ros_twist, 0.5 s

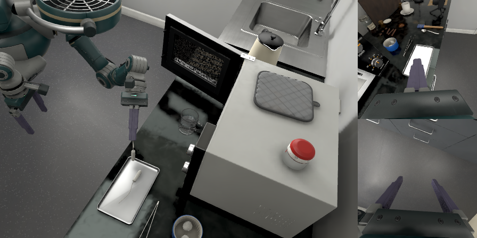R 292 48 132, -3 12 -99, 86 -51 -8, 80. L 465 318 161, 77 -27 -58, -37 -93 -6, 0. Camera 945 189 843, -56 33 -76, 37 92 13

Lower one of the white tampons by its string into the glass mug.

right_twist: {linear: {x: 0.000, y: 0.000, z: 0.000}, angular: {x: 0.00, y: 0.00, z: 0.00}}
right_gripper: {position: 0.080}
left_twist: {linear: {x: -0.041, y: 0.118, z: 0.064}, angular: {x: 0.11, y: 0.01, z: 0.36}}
left_gripper: {position: 0.000}
